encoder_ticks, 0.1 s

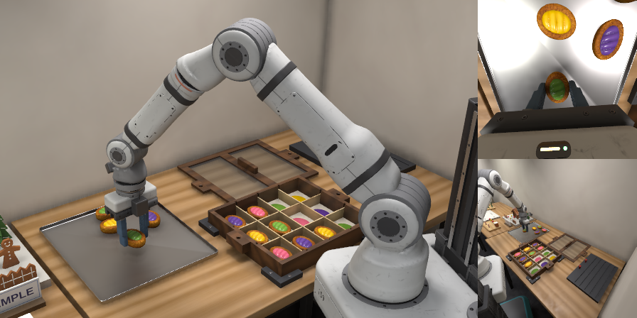R joints 40 44 96 1 41 24, 502 -363 43, 0 1 -100, -90 -44 0, 44. Torso joints 540. Base. Camera 611 861 869, -25 -85 -46, -96 27 1
2498,2544,3140,2054,2509,2321,44,540,0,0,2048

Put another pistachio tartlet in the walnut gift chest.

2516,2502,3168,2054,2522,2306,43,540,0,0,2048
